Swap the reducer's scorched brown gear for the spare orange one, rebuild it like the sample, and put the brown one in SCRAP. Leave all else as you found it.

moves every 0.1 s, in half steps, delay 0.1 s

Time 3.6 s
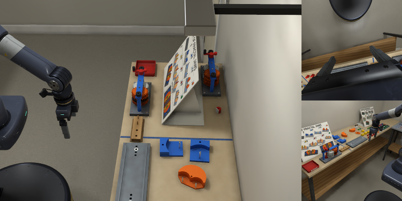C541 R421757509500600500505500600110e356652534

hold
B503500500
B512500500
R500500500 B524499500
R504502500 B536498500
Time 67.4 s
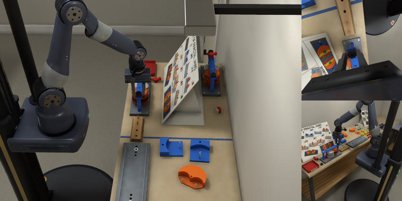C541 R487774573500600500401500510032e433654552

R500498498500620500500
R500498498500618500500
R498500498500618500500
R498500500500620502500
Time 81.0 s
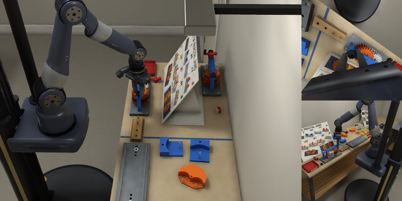C541 R487773573500600500446500584032e433654552

R498498500500614500500
R498500500500612500500
R500500498500614500500
R500498498502614500500
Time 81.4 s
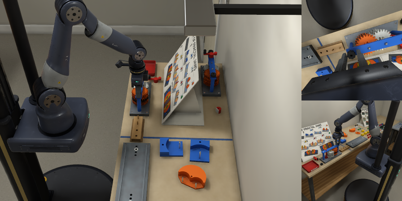C541 R487773573500600500516500599032e433654552

R498498498502614500500
R498500498500604500500
R500500498500568500500
R500498498500526500500
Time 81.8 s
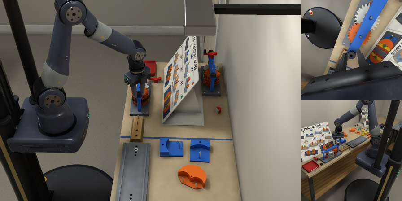C541 R487773573500600500581500558032e433654552

hold
hold
R498500500500500500483
hold
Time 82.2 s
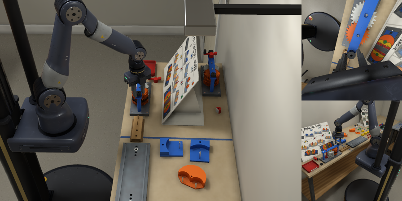C541 R487773573500600500584500554032e433653552

hold
hold
R502500500500492500500
R502498500502452500500
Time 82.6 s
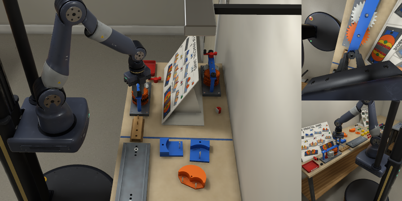C541 R486773573500600500583501555023e433654552

R502498500502412498500
R502498500500392498500
R502498500500388498500
R502498500502388498500
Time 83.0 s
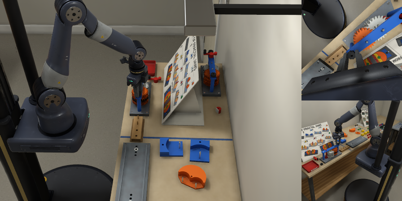C541 R486773573500600500535500594023e433654552

R502498500502388498500
R500498500500388498500
R500498500500388498500
R500498500500390500490
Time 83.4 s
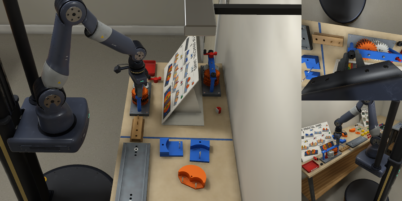C541 R487773573500600500446500584023e433654552

R500498500500388500500
R500498498502388498500
R500498498502390498500
R500498498500390498500
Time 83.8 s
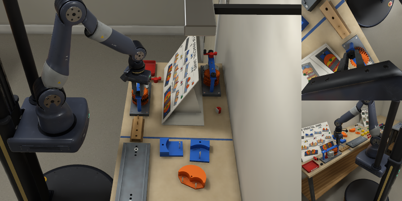C541 R486773573500600500404500527023e433654552

R500498498500390498500
R502498498500388498500
R502498498500388498500
R500498498500388498500
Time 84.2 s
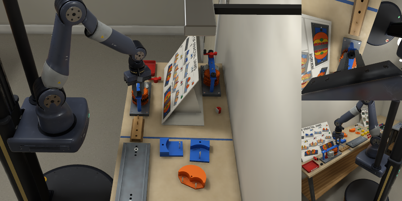C541 R486773573500600500421500439023e433654552

R500498500500390498500
R502498500500390498500
R502498500500398500500
R502494500502436500500
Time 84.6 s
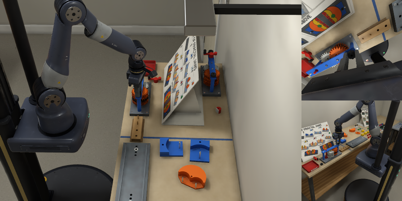C541 R486773573500600500480500402023e432653552

R502490500502476498500
R502492500502496498500
hold
hold
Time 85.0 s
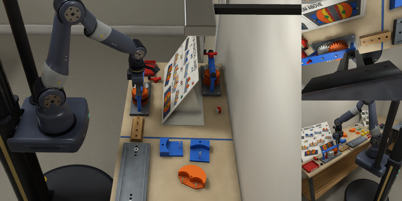C541 R487772573500600500500500400023e432653551

R498486498
R498474494500502500500
R503466482500518500500
R509468463500538500500
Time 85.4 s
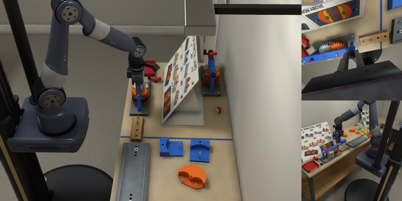C541 R487768572500600500498500400023e430652550

R516490441500562500500
R521518422498582500500
R524530414498590502500
R522532414500590500500
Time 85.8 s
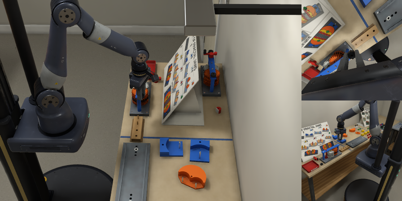C541 R491769556500600500442500418023e431652545

R522530414500592500500
R522530416498590500500
R524530414498590500500
R524532414498592500500
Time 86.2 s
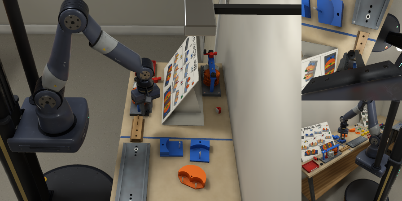C541 R495775541500600500406500465023e437654540

R522532414500592500500
R522530414500590500500
R522528414498590500500
R522530416498592500500
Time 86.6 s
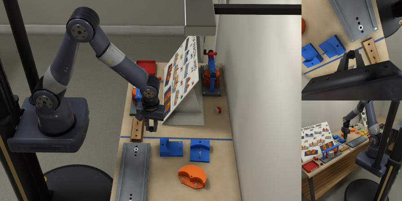C541 R500782522500600501405499532023e445659532

R524532416498592500500
R524530414500592500500
R522530416500592500500
R520532420498588500500
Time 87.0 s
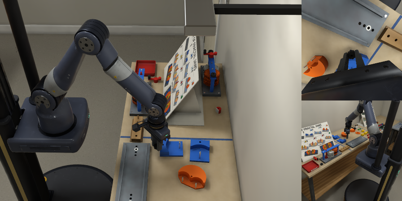C541 R505789504500600501448499585023e453665522

R516544439498568500500
R509552459500544498500
R505544480500522498500
R502528494
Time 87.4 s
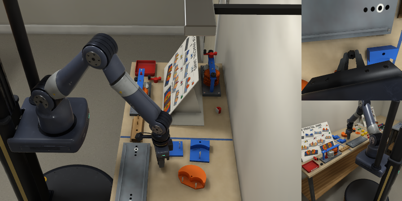C541 R508799492500600501489499599023e459673514

R500516500
R498510502
hold
hold
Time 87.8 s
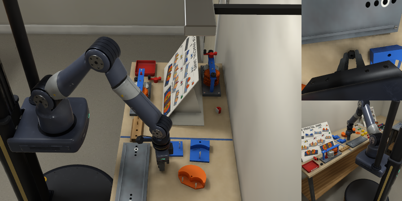C541 R509801492500600500491500600023e462676512

R500500500500500500500
hold
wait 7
R498498500500500500515
R498498500500500500511
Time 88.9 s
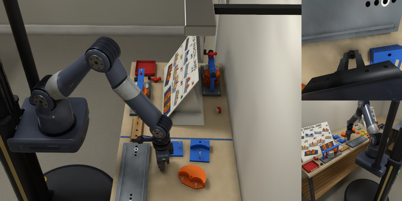C541 R509801492500600500491500600023e462676512

hold
hold
R498488500
R498466502500498500500
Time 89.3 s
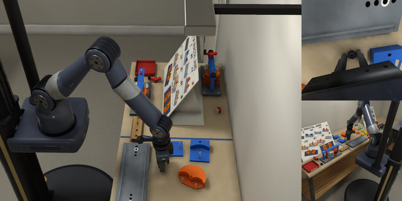C541 R509801492500600500491500600034e462676512

R497448512500504500500
R498442528500512500500
R500446554500524500511
R502460582500538500500
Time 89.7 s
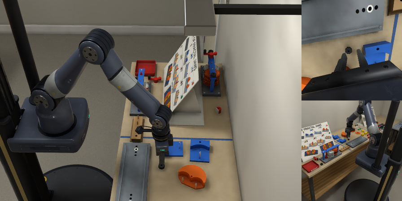C541 R509789498500600500500500600039e456668518

R501470600500546502500
R501474602502546502500
R501476602502546500500
R499476602500548500500
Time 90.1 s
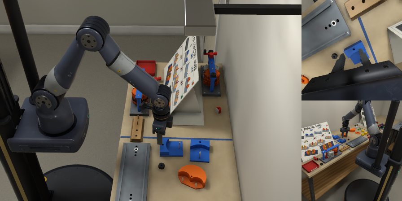C541 R510784517500600500530500596045e453665527

R497474600500548500500
R495474601502546500500
R489474599502546500500
R481474598502548500500
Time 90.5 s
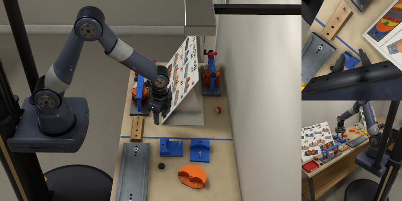C541 R509779539500600500561501580045e450661538

R475472598502548500500
R471474594502546500500
R465474595500548500500
R460474593500548500500
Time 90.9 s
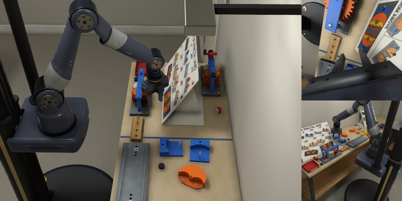C541 R504773560500600500585500553045e444658547

R458474593502548500500
R456474591502548502500
R454476589502546502500
R456476591502546500500
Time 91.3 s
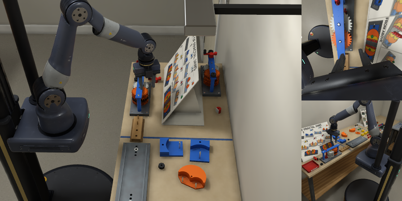C541 R494767583500600500599500516045e435655556

R463490577502540500500
R474514554500530500500
R484526529500516502500
R493514511502506500500
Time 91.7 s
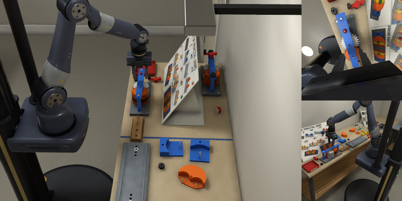C541 R489768596500600499600500494045e433656560

R498502500
hold
hold
R502520498500500502493
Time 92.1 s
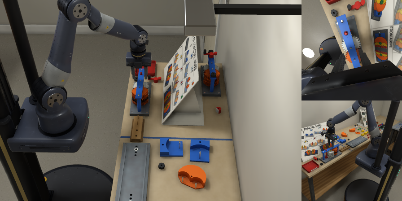C541 R488769596500600500600500493045e434656561

R502536498
R500536498
R498524498
R498512498
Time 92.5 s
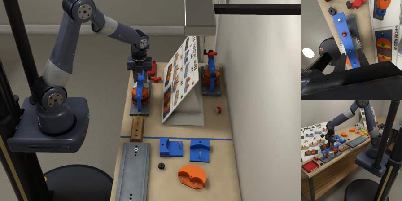C541 R489776596499600500600501493038e438659564

hold
hold
R500498498500500498484
hold
hold
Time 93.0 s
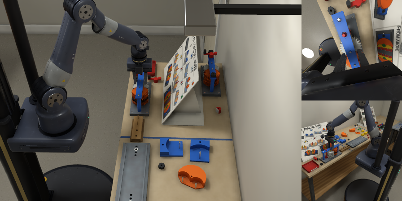C541 R489777596500600500600500493034e438659564

hold
hold
hold
R500486498500500500490
R500472498
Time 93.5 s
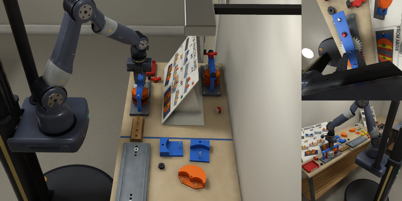C541 R489776596500600500600500493027e438659564

R500458498
R500448494
R492450476
R485462455
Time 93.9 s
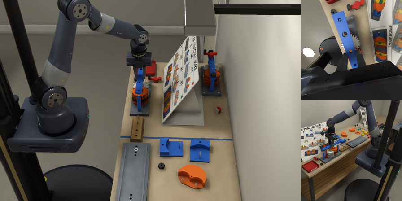C541 R489767596500600500600500493027e434656561

R477488425
R469514404
R466526394
R466528392500500500500
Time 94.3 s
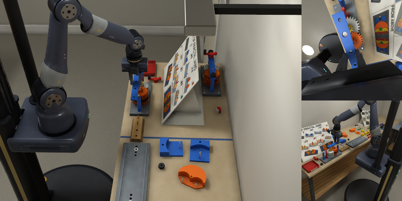C541 R482767576500600500600500493027e426651551

R468526392
R472526392
R478526391
R484528391
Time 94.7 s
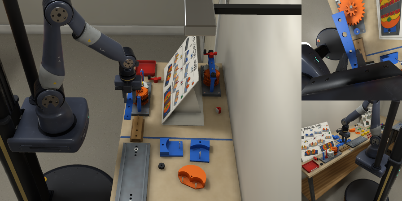C541 R476773556500600501600500493027e423650545

R492528390
R500528388
R508528391
R514528391
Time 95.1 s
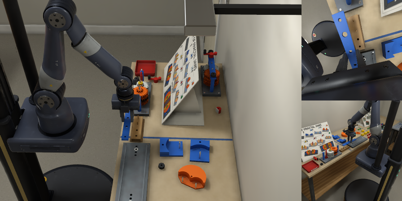C541 R475779533500600501600501493027e426650537

R516528389
R518528388
R520528388
R521530392498502500500
